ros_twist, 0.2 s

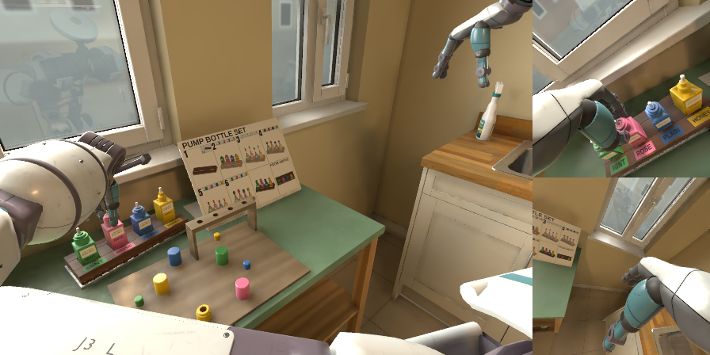R 705 -281 1320, 0 0 -100, 100 0 0, 119, tips 21 -14 152, 30 130 154, 6 130 155. L 803 658 987, 1 4 -100, -84 -54 -3, 24, tips 22 -35 153, 34 -80 154, 9 -79 154. Base. Camera 36 400 1455, 86 -21 -46, -24 -97 -2

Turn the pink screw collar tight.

right_twist: {linear: {x: 0.000, y: 0.000, z: 0.000}, angular: {x: 0.00, y: 0.00, z: 0.00}}
right_gripper: {position: 0.119}
right_thumb: {thumb_x: 0.000, thumb_y: 0.000, thumb_z: 0.000}
right_index: {index_x: 0.000, index_y: 0.000, index_z: 0.000}
right_middle: {middle_x: 0.000, middle_y: 0.000, middle_z: 0.000}
left_twist: {linear: {x: 0.001, y: 0.002, z: -0.001}, angular: {x: -0.04, y: 0.01, z: -1.29}}
left_gripper: {position: 0.009}
left_thumb: {thumb_x: 0.000, thumb_y: 0.000, thumb_z: 0.000}
left_index: {index_x: 0.000, index_y: 0.000, index_z: 0.000}
left_middle: {middle_x: 0.000, middle_y: 0.000, middle_z: 0.000}
cmd_vel: {linear: {x: 0.000, y: 0.000}, angular: {z: 0.00}}
